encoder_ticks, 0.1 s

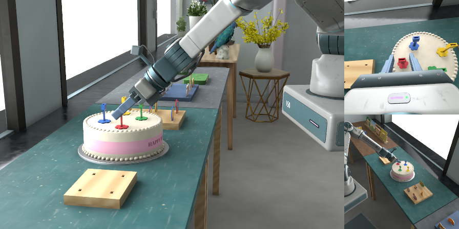R joints -54 63 -61 120 142 32 88, 646 9 128, 71 -17 -68, -24 -97 0, 42. Torso joints 578. Camera 596 1168 429, -7 -96 -26, -100 7 0
1439,2767,1351,3410,3668,2415,3046,42,578

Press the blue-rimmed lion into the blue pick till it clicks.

1439,2767,1351,3409,3668,2415,3046,42,578
